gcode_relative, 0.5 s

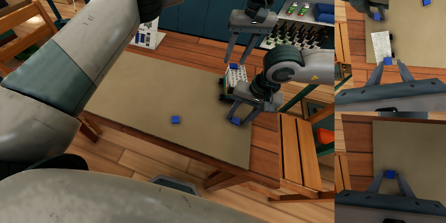R 466 -168 29, 0 0 -100, 19 98 0, 50. L 663 -109 146, 0 -1 -100, -12 99 -1, 50. Base. Camera 123 17 514, 52 15 -84, 27 -96 0

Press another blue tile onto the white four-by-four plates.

T1 G91 G1 X-0.4 Y0.3 Z-0.8 A0.1 B0.1 C0.0 S0.0
T2 G91 G1 X18.9 Y131.8 Z9.9 A0.1 B-0.2 C19.5 S49.8
